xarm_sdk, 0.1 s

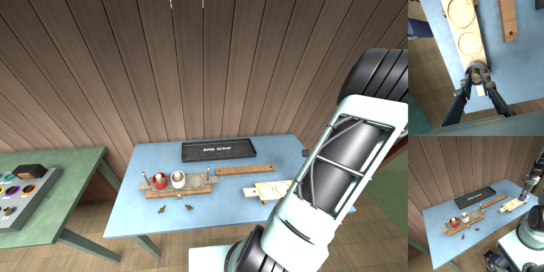R 332 -384 114, 0 0 -100, 100 2 0, 24. Base. Camera 3 128 718, 74 -6 -67, -8 -100 0
arm.set_servo_cartesian([332.0, -384.0, 113.7, -179.9, 0.1, 90.9])
arm.set_gripper_position(151)
base.move(0.0, 0.0, 0.0)

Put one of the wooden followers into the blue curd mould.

arm.set_servo_cartesian([332.0, -384.0, 112.7, -179.9, 0.1, 90.9])
arm.set_gripper_position(275)
base.move(-0.1, 0.0, 0.0)
